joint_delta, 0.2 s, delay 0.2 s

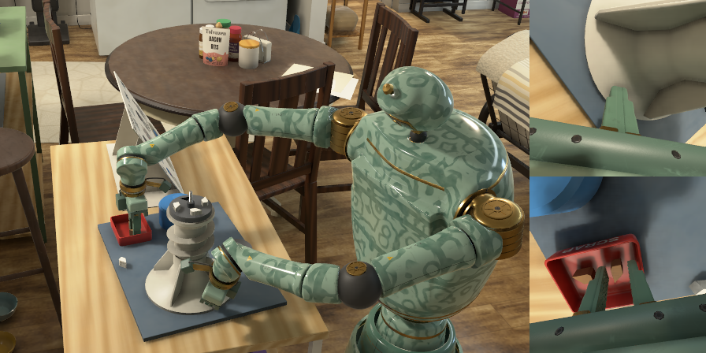R joints 98 53 -105 54 -108 88 -17, 586 -505 41, 0 -1 -100, 15 99 -1, 27. L joints 89 -5 -94 59 111 -67 32, 541 -155 37, 0 -44 -90, -74 -61 30, 0. Torso joints 232. Base. Camera 1144 952 1126, -48 -72 -51, -85 53 5

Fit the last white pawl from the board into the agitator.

R532510492521489529483500 L500500500501500500500500 B500500500
